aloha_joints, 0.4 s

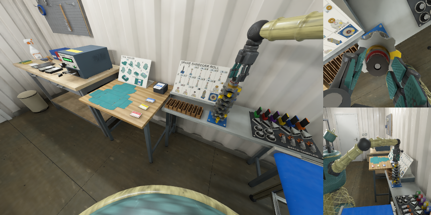R joints 142 39 35 83 -50 -81 -87, 808 -384 330, 0 0 -100, -95 -32 0, 50. Torso joints 557. Base. Camera 135 8 615, 76 8 -65, 11 -99 0
[2.472, 0.681, 0.604, 1.449, -0.873, -1.411, -1.526, 0.44, 0.557, 0.000, 0.000, 0.000]

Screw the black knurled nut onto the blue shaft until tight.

[2.400, 0.752, 0.755, 1.451, -0.979, -1.483, -2.335, 0.44, 0.557, 0.000, 0.000, 0.000]
